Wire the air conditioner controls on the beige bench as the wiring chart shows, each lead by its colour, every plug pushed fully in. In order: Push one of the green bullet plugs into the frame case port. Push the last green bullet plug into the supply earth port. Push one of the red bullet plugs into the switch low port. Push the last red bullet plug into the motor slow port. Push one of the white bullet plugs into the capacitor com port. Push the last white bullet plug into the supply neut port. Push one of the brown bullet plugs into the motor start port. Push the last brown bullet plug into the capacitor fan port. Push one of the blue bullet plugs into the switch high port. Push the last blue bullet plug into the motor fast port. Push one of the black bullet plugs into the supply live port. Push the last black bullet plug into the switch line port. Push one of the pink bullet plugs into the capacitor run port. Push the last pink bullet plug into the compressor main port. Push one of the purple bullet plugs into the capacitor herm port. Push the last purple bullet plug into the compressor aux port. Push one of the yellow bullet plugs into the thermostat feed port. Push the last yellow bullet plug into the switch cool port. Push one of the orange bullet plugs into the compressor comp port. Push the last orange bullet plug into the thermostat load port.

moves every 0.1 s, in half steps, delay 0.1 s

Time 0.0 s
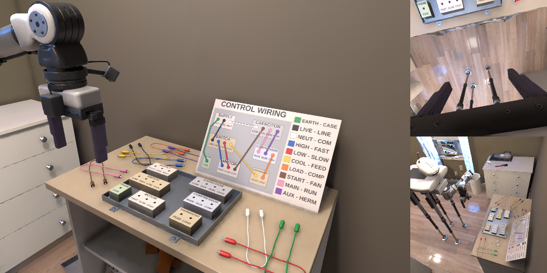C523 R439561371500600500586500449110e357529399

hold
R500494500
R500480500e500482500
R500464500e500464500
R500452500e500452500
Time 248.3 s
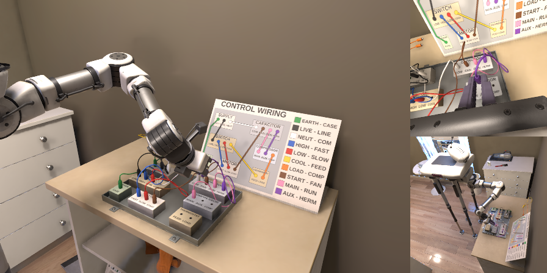C523 R499608429538572558584499446011e433538470

R497562501e510534495
R498530499
hold
hold
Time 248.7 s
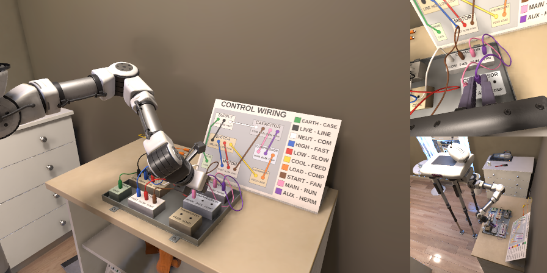C523 R498619429538571559585499447011e436545469

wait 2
R501510503
R501518503
R501524503
R502524501
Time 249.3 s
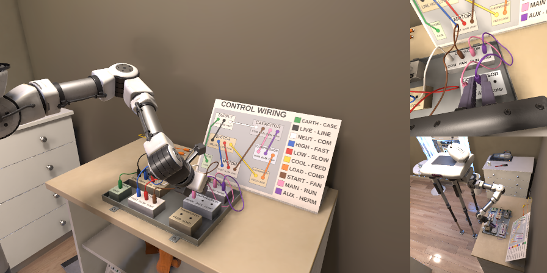C523 R498621429538572559585499447011e436546469

R500522500
R498520499
R500520500
R500520500e506506494
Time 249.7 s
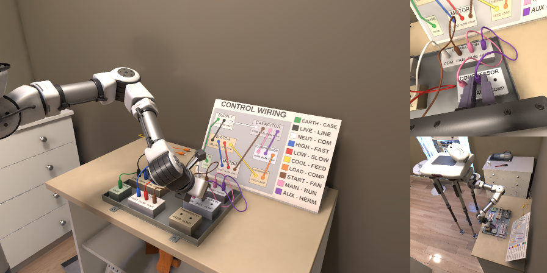C523 R498626429538571559585499447011e437550469

R500526500
R502530501
R502528501
hold
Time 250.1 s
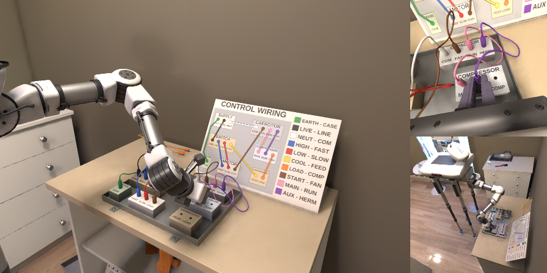C523 R498628429539570560585498447011e438551468

hold
R500510500497500501500
R500502500500500500512
R500500500
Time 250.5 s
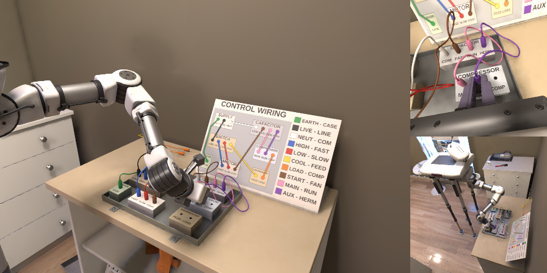C523 R498628429539570560585499447011e438551468

hold
hold
R499496497
R490478484
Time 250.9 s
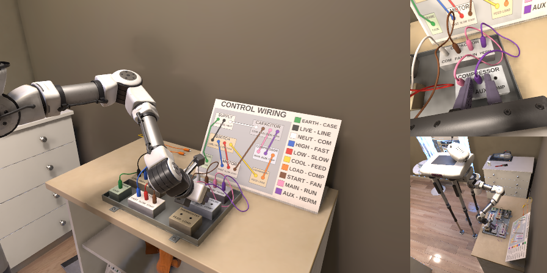C523 R498628429539570560585499447023e437551468

R480452472e503474497
R475414481495496503500e489450507
R477384501492492504513e475408513
R476376528489486507500e455400523
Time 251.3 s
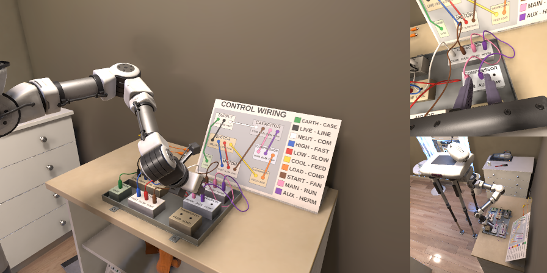C523 R494612426536572559586498449023e435540469

R473382550484480510500e432420539
R462412578475470513500e407460560
R452442602466462514500e386488570
R445474616460458514500e378514569
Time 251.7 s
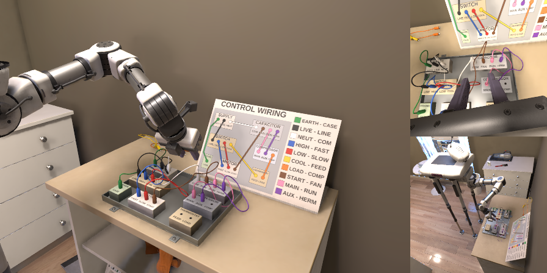C523 R486592441520584551594498467036e417530480

R443494620456456511500e377530560
R445504621455456508500e378540550
R445504621454456504500e384544538
R448504620456456500500e392546527
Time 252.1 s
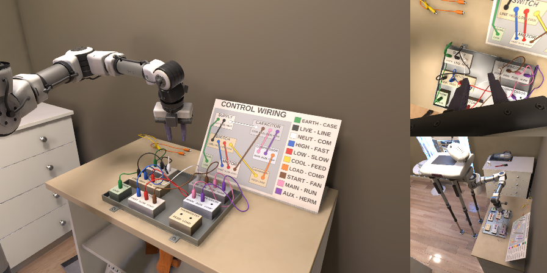C523 R475591466502597524600498498036e392537491

R448504618456454498500e401544518
R451508616456454494500
R453514615457456490500
R456530614460458487500
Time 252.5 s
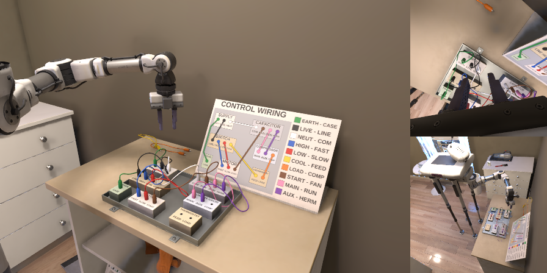C523 R466592488502600496596499527036e377545493

R459546611463460484500
R464562604466460482500e454564493
R467572601468462481500
R467578599471464480500
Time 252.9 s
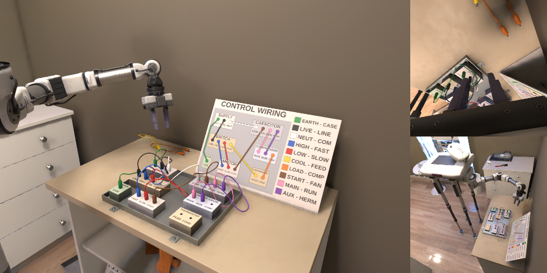C523 R457603511519594472584500554036e365559493

R470580597474466477500
R471576594478466478500
R474568584480470479500
R482552566485476482500e515526494
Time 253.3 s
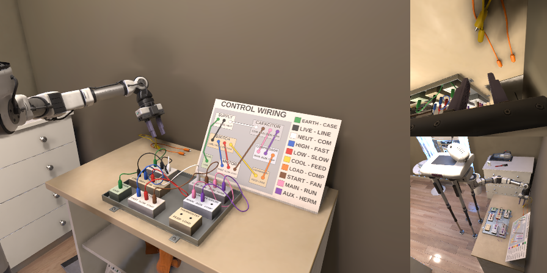C523 R450620533544581461566500575036e363575489

R489536545491484489500e514514496
R494516523497492495500
R497506508
hold
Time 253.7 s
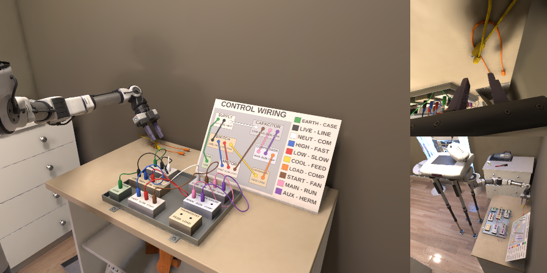C523 R448625539551577461560500580036e365577489

R502500501
hold
R502504501
R502524501506506506500
R504548501511510512500
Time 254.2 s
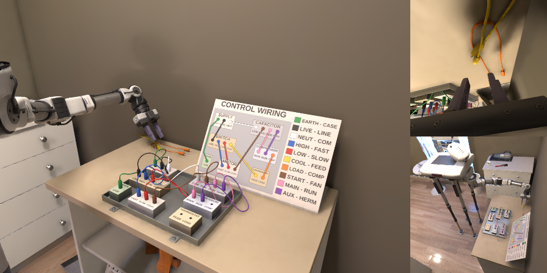C523 R449625539551577461560500580036e365577489

R506556500509510511500
R502552501506506508500
R500530500
R499510502
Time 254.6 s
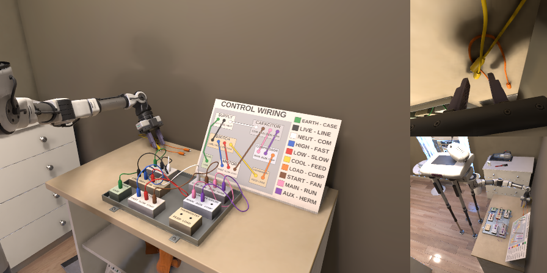C523 R449637539543583463565500576036e371579489

hold
R500500500500500500464
R500500500
hold
hold
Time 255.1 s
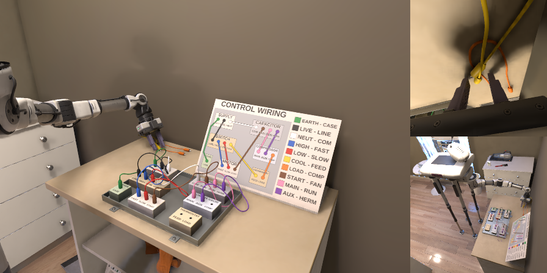C523 R449637540543583463565500576036e371579489

hold
hold
hold
hold
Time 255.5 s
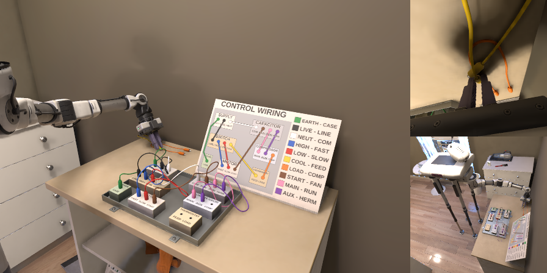C523 R449637540543583463565500576011e371579489

hold
hold
hold
hold
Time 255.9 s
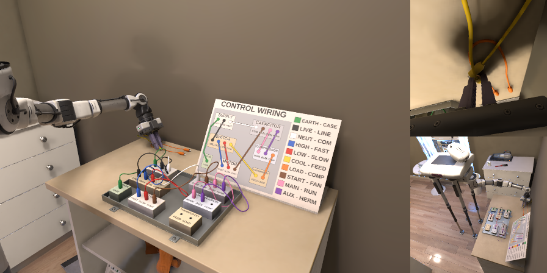C523 R449637540543583463565500576011e371579489

hold
R503484499502500501500
R503468499504502501500
R499454497506510506500e496464511
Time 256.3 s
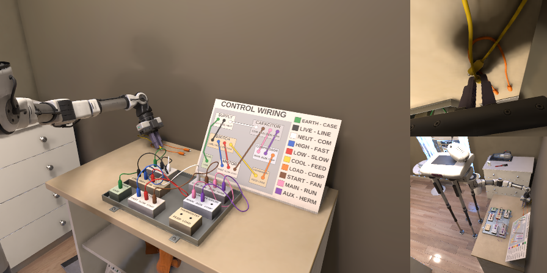C523 R450635539542583464565500576011e370579489

R496446499511520512500
R494430498516526516500
R494414498522530518500
R494400500529540522500
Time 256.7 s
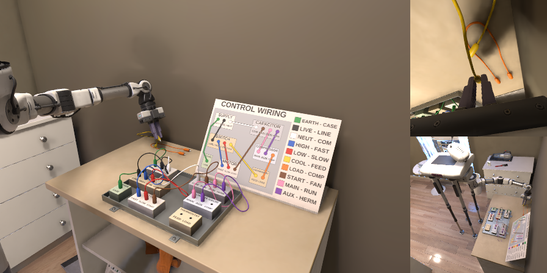C523 R449622539530590467576499565011e370570491

R492392504536548525500e511410510
R494388506543554523500e502404507
R492384510549558518500e487406500
R496384511552558515500
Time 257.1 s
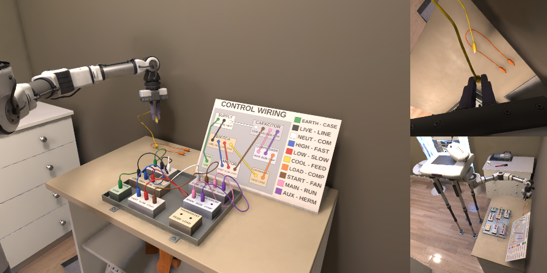C523 R448600540507599488594498534011e372553493

R500384513552558509500
R502382513552558502500
R504380512551556498500e448438485
R506380508549552493500e443442481
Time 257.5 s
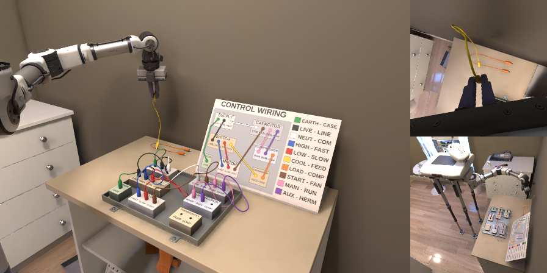C523 R447575542504597525600498492011e365537492

R508380507544548489500e446454480
R509380505535540489500e454466480
R507380504529534489500e464468482
R506382500523528489500e476466484
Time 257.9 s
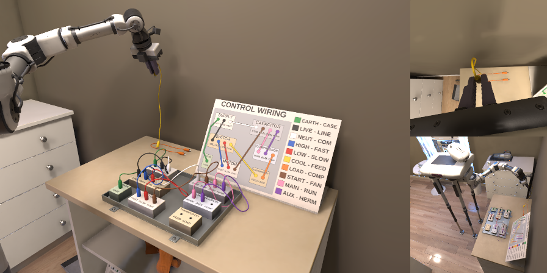C523 R449546543525583550590498457011e353525487

R504386499516520490500
R504396499511514493500
R504410499506508496500
R503426499503504497500
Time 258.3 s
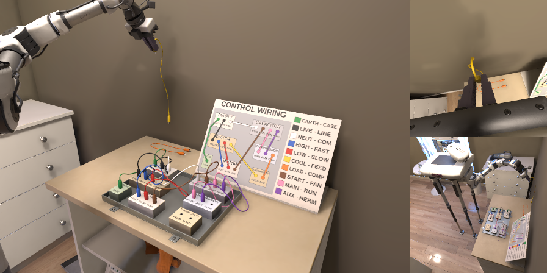C523 R450524543535577553585498447011e353519485

R503440497
R501456498e519490500
R500470500e518500504
R500484500e509502503
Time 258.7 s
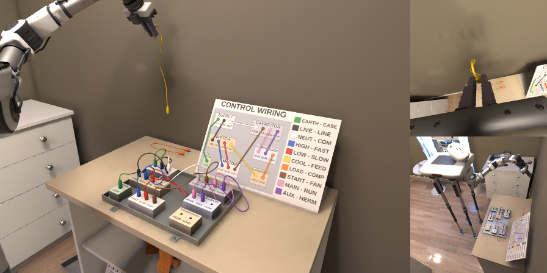C523 R450515543536576553584498446011e355516484

hold
hold
hold
hold
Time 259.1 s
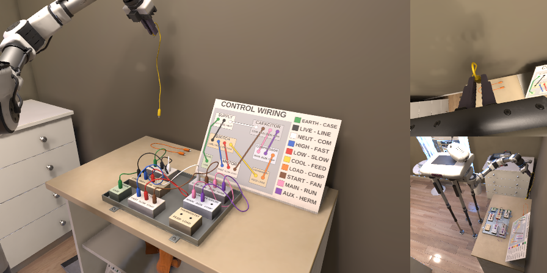C523 R450513543536576554584498446011e357516485

hold
hold
hold
hold
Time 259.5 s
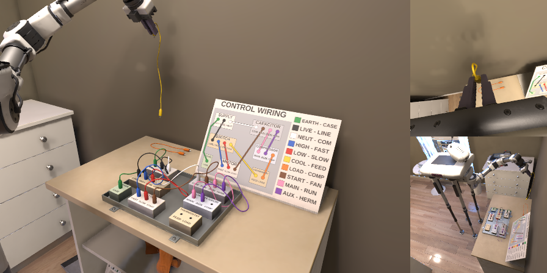C523 R450514543536576554584498446011e357516485

hold
hold
hold
hold
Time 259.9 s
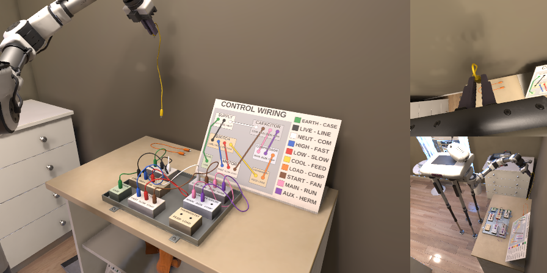C523 R450514543536576554584498446011e357516485

hold
hold
hold
hold
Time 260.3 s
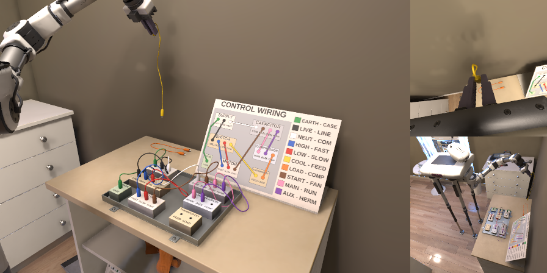C523 R450514543536576554584498446011e357516485

hold
hold
hold
hold
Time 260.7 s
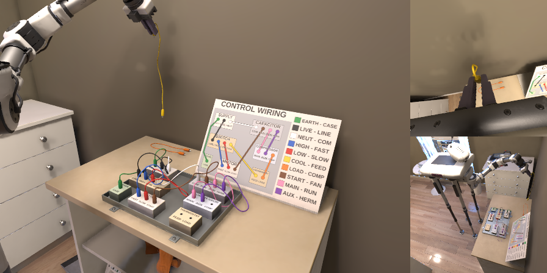C523 R450514543536576554584498446011e357516485

hold
hold
hold
hold
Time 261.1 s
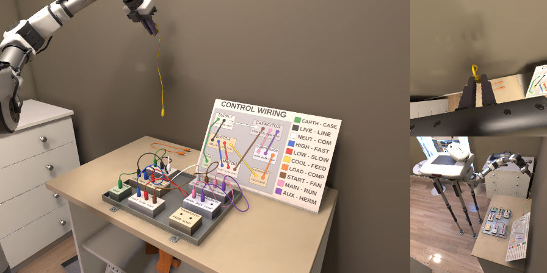C523 R450514543536576554584498446011e357516485

hold
hold
R508500488
R517500474502500501500
R525500458
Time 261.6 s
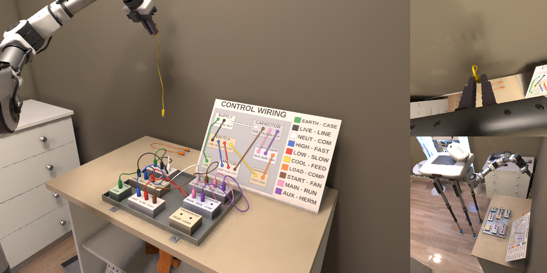C523 R450514542536576553584498446011e357516485

R530500449
R533500444
R537500440e518486497
R542500430e529492501
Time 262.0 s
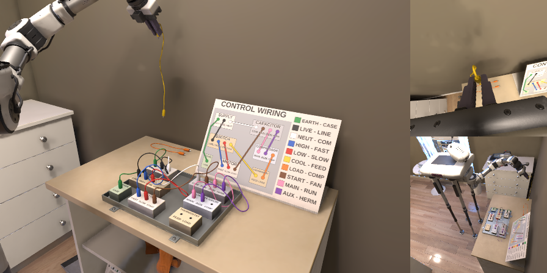C523 R457514530536576554584499446011e360514484

R549500415e544502508
R560500402e551496504
R566500391e559478494
R567500385e565470488
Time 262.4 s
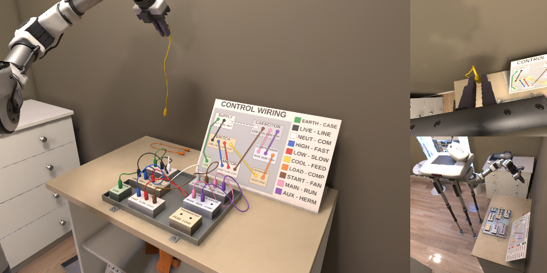C523 R468514512536576554584498446011e370512485

R568500383e571468483
R570500384e575466478
R570502384e580466474
R568500383e591478473
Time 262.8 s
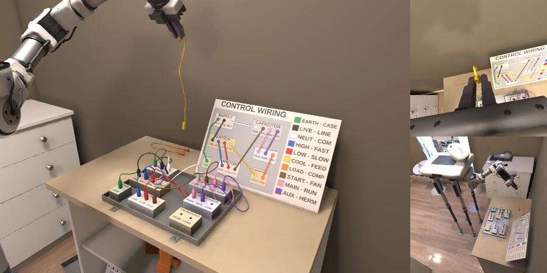C523 R483514488536576554584499446011e385505480

R568500383e604494473
R570500384
R569500386
R567500385
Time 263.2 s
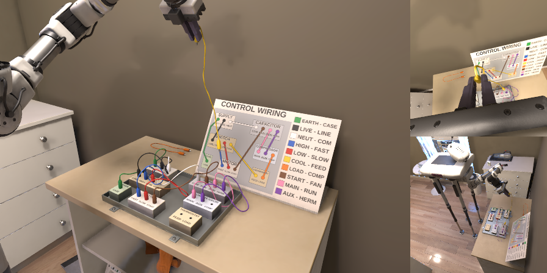C523 R497514463535577554584499446011e406503473

R568500383e588478432
R568502383e586480425
R568502383e583486420
R567512387e583498420
